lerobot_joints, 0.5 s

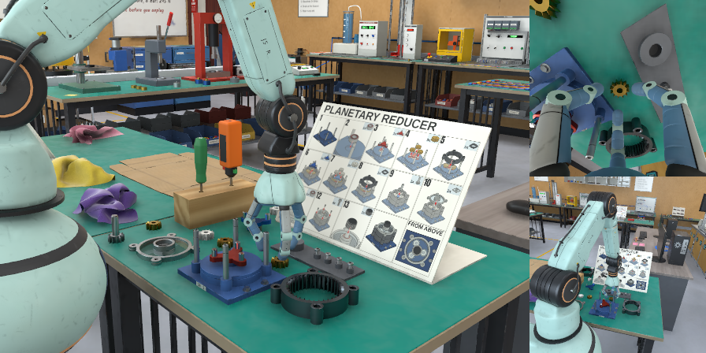R joints 14 41 115 2 21 44, 424 -106 41, -1 0 -100, 51 -86 0, 47, tips 0 -32 146, 28 16 147, -27 16 146. Torso joints 319. Base. Camera -235 -821 452, 63 73 -27, 75 -66 0
{"j1.pos": 13.6, "j2.pos": 41.2, "j3.pos": 114.8, "j4.pos": 2.0, "j5.pos": 20.5, "j6.pos": 43.9, "grip.pos": 33, "thumb_x.pos": 0.0, "thumb_y.pos": -31.7, "thumb_z.pos": 146.5, "index_x.pos": 27.6, "index_y.pos": 15.7, "index_z.pos": 146.6, "middle_x.pos": -27.4, "middle_y.pos": 15.9, "middle_z.pos": 146.2, "t1.pos": 319.2, "forward.pos": 0.0, "left.pos": 0.0, "turn_left.pos": 0.0}

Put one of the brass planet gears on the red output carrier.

{"j1.pos": 13.4, "j2.pos": 44.8, "j3.pos": 114.0, "j4.pos": 2.3, "j5.pos": 17.6, "j6.pos": 43.6, "grip.pos": 33, "thumb_x.pos": 0.0, "thumb_y.pos": -31.8, "thumb_z.pos": 146.4, "index_x.pos": 27.7, "index_y.pos": 15.7, "index_z.pos": 146.5, "middle_x.pos": -27.6, "middle_y.pos": 15.9, "middle_z.pos": 146.1, "t1.pos": 319.2, "forward.pos": 0.0, "left.pos": 0.0, "turn_left.pos": 0.0}
